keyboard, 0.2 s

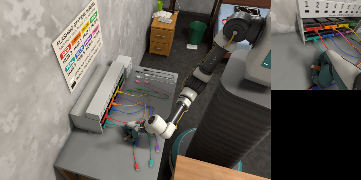R -44 971 486, -37 86 -34, -56 9 82, 4, tips 18 33 106, 19 60 107, 6 44 64, -10 41 57, -22 41 52. Base. Camera 1768, 0 76 65, 100 0 0

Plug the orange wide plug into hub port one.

> a1 s1 x4
